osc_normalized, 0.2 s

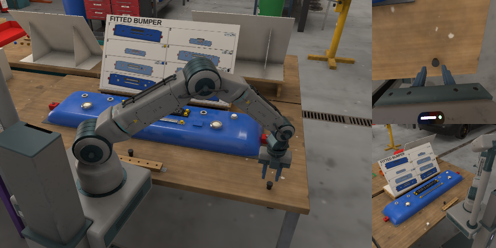R 392 -511 63, 0 1 -100, 16 -99 -1, 38. Base. Camera -504 -559 890, 75 33 -57, 41 -91 0

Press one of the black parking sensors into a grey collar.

[0.008, -0.005, -0.065, 0.000, 0.000, 0.000, 0.31, 0.000, 0.000, 0.000]
